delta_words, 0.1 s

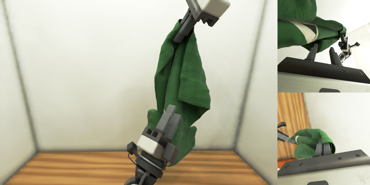R 112 -64 385, -33 67 66, -5 -71 70, 3. L 96 143 322, 50 -68 53, -47 -73 -49, 40. Base. Head -3 14. Camera 1314, 0 25 97, 100 0 0

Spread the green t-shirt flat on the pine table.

R right 0 open 3 L right 1 up 1 away 1 tipaway 0 B500500500
